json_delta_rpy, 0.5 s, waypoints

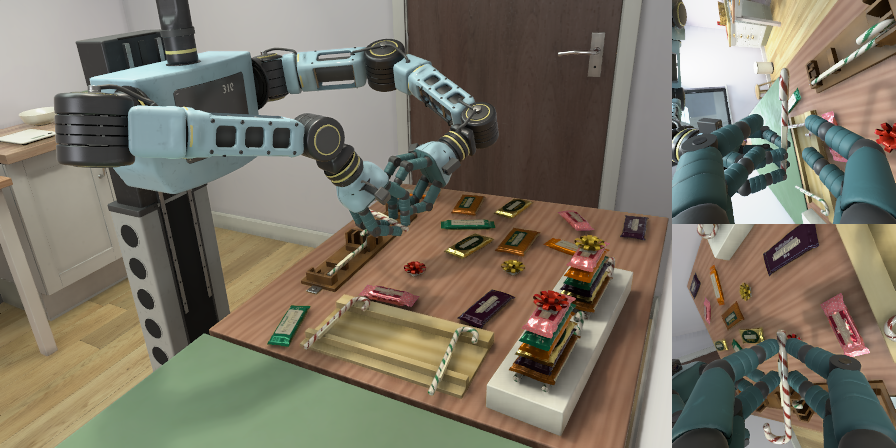R 520 -26 143, 30 51 -81, -40 -70 -59, 3, tips 19 -11 130, 19 8 131, -19 10 131, -19 -11 131. L 489 46 159, -45 -78 -43, 21 38 -90, 38, tips 18 27 131, 19 -27 131, -19 -27 131, -19 27 131. Base. Camera 924 -811 544, -51 76 -41, 85 52 -8

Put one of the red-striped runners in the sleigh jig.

{"right": {"position": {"x": -0.4, "y": 0.2, "z": -0.2}, "rotation": {"roll": 0.2, "pitch": 0.1, "yaw": 0.0}, "grip": 0.00, "thumb": {"thumb_x": 0.0, "thumb_y": 6.1, "thumb_z": -2.7}, "index": {"index_x": 0.0, "index_y": -12.3, "index_z": -6.0}, "middle": {"middle_x": 0.0, "middle_y": -12.1, "middle_z": -5.4}, "ring": {"ring_x": 0.0, "ring_y": 12.7, "ring_z": -5.4}}, "left": {"position": {"x": -17.6, "y": -27.0, "z": -15.4}, "rotation": {"roll": 3.1, "pitch": -3.5, "yaw": 1.5}, "grip": 0.25, "thumb": {"thumb_x": 0.0, "thumb_y": -5.5, "thumb_z": 0.0}, "index": {"index_x": 0.0, "index_y": 6.4, "index_z": 0.0}, "middle": {"middle_x": 0.0, "middle_y": 6.6, "middle_z": 0.0}, "ring": {"ring_x": 0.0, "ring_y": -5.2, "ring_z": 0.0}}}
